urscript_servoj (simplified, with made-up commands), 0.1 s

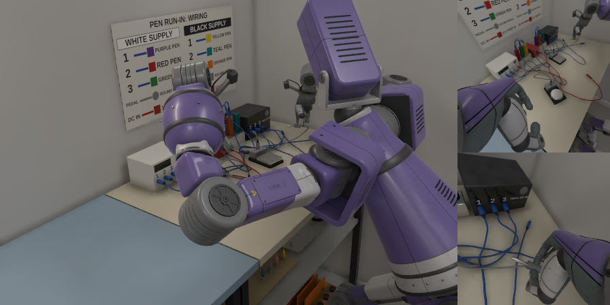R joints 115 82 -71 109 73 -93 84, 476 -413 871, -10 30 -95, 52 -80 -31, 1, tips 18 36 105, 19 57 107, 7 45 63, -10 43 56. L joints 143 82 -65 122 128 -95 30, 329 232 1052, -39 -19 -90, -82 52 25, 15, tips 17 -26 107, 17 -68 108, 6 -44 74, -10 -40 66. Torso joints 277. Base. Camera -254 974 1456, 56 -73 -40, -80 -60 -5
right: servoj([2.0124, 1.4345, -1.2338, 1.9024, 1.2767, -1.6238, 1.4646])
right: rq_move(253)
right: set_thumb([0.018, 0.036, 0.105])
right: set_index([0.019, 0.057, 0.107])
right: set_middle([0.007, 0.045, 0.063])
right: set_ring([-0.010, 0.043, 0.056])
left: servoj([2.5012, 1.4227, -1.1300, 2.1321, 2.2326, -1.6547, 0.5251])
left: rq_move(214)
left: set_thumb([0.017, -0.026, 0.107])
left: set_index([0.017, -0.068, 0.108])
left: set_middle([0.006, -0.044, 0.074])
left: set_ring([-0.010, -0.040, 0.066])
set_torso([0.277])
set_base([0.000, 0.000, 0.0000])

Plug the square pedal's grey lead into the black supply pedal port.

right: servoj([2.0958, 1.3757, -1.3173, 1.8301, 1.2726, -1.6891, 1.6518])
right: rq_move(255)
right: set_thumb([0.020, 0.054, 0.094])
right: set_index([0.023, 0.038, 0.094])
right: set_middle([0.007, 0.045, 0.062])
left: servoj([2.5036, 1.4206, -1.1282, 2.1302, 2.2342, -1.6572, 0.5274])
left: rq_move(215)
left: set_thumb([0.017, -0.025, 0.107])
set_torso([0.276])
set_base([0.000, 0.000, 0.0001])
